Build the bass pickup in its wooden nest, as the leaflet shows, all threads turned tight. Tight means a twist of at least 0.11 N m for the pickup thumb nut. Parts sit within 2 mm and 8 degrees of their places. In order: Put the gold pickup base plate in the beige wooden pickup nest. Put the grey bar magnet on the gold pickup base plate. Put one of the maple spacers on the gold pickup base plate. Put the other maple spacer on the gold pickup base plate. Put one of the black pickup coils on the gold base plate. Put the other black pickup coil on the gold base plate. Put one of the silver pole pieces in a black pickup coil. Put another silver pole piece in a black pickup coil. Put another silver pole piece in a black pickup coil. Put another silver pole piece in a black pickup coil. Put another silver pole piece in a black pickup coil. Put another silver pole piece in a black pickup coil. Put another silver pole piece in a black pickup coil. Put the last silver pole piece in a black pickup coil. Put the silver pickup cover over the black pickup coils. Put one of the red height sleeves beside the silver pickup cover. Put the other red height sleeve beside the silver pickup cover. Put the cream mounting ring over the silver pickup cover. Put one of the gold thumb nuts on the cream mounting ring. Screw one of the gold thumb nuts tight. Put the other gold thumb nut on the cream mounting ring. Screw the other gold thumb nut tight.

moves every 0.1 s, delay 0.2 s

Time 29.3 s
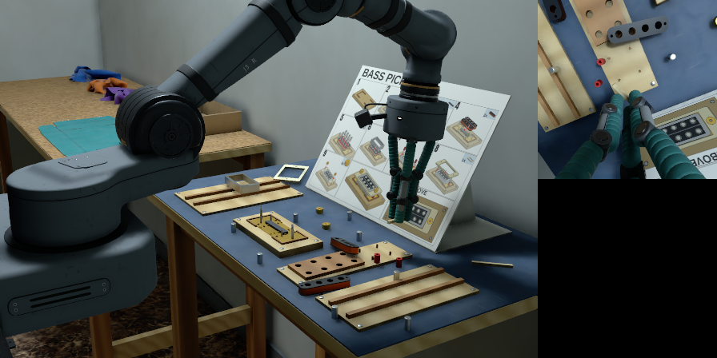C518 R552606524488599493427496568010e508510506

R451500513506469493500
R452501513505469492500
R452501513503470491500
R451500514502470490500
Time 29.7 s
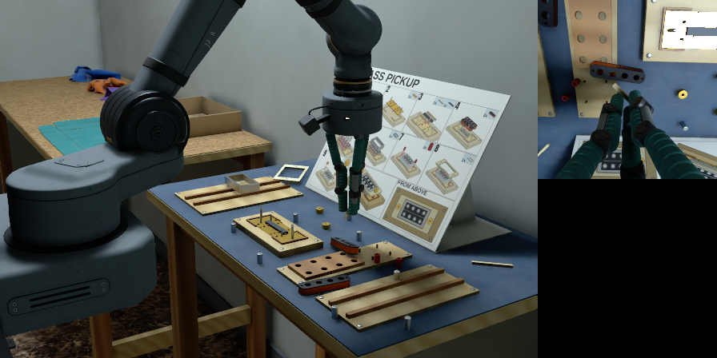C518 R529604531503600503403502523010e485495506

R453500514502471490500
R457501512501472490500
R465505510500477491500
R474510508499484493500
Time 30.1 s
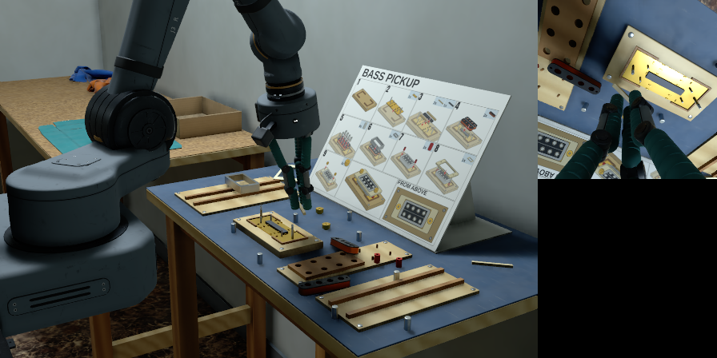C518 R510604537514598510403516483010e465488504

R485516505499491497500
R494520502500496499500
R499519500
R499514500
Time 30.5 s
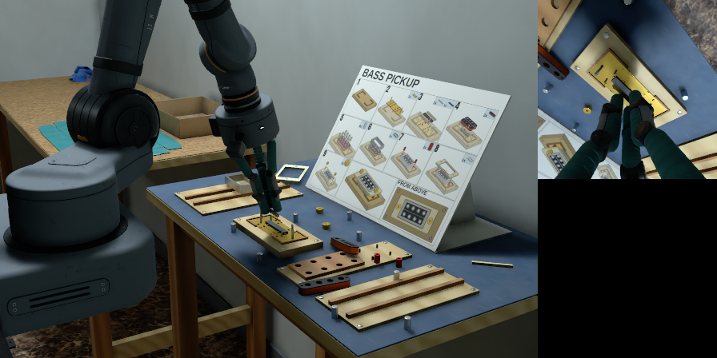C518 R496608541523596516415527454010e456488507

R499507500
hold
hold
hold
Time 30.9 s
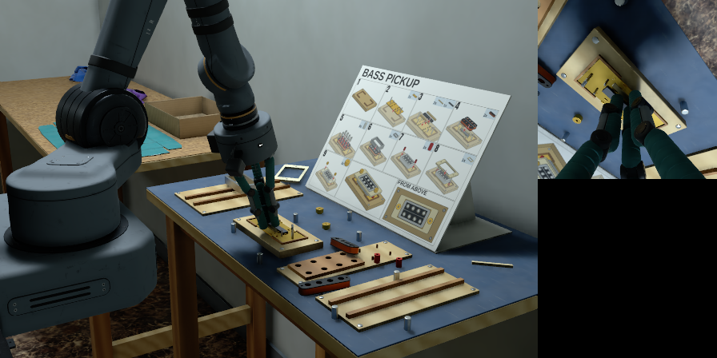C518 R495615541522596517416528453010e459491511

hold
R500501500
R500503500
R500503500499500500500
R501503500
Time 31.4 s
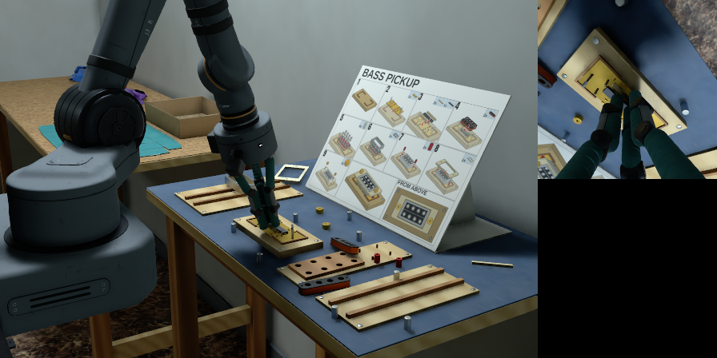C518 R496615541522596517416528453010e458491512

hold
R501500499
R501500499499501500500
hold
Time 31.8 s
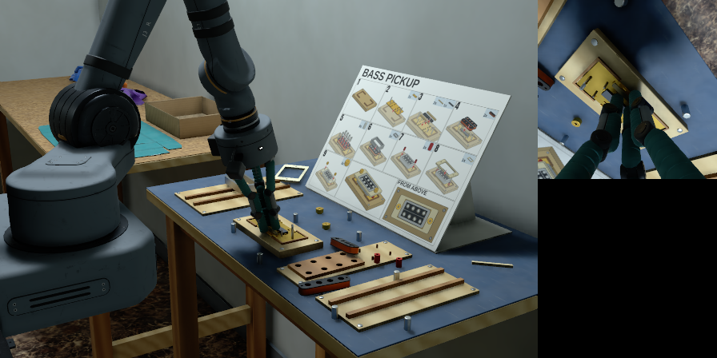C518 R496616541522596516416527453010e459492513

R499500499498500499500
hold
R499500499
hold
